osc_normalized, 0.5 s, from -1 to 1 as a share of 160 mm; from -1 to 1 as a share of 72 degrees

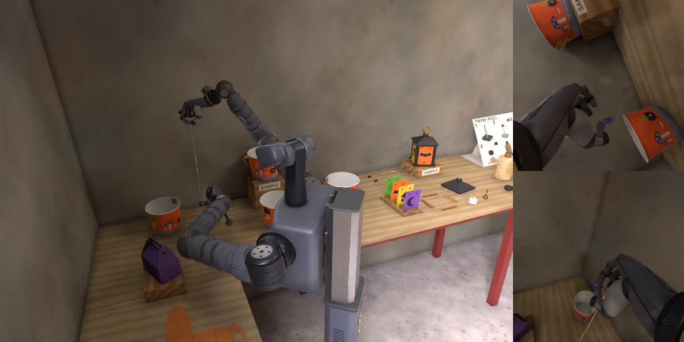R 608 -267 593, 34 36 -87, 94 -16 30, 2, tips 19 34 106, 19 56 107, 6 45 62, -10 43 56, -22 41 51. L 592 -291 212, 94 -8 -32, 9 100 0, 19, tips 17 -23 106, 17 -71 108, 6 -43 75, -10 -41 66, -22 -39 60. Base. Camera -268 976 1063, 38 -82 -43, -92 -38 -7

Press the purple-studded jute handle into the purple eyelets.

[0.043, 0.107, -0.004, 0.000, 0.002, 0.021, 1.00, 0.000, 0.000, 0.000, 0.000, 0.000, 0.000, 0.000, 0.000, 0.000, 0.000, 0.000, 0.000, 0.000, 0.000, 0.000, 0.047, 0.101, 0.003, -0.001, 0.000, 0.024, 0.60, 0.000, 0.000, 0.000, 0.000, 0.000, 0.000, 0.000, 0.000, 0.000, 0.000, 0.000, 0.000, 0.000, 0.000, 0.000, 0.000, 0.000, -0.004]
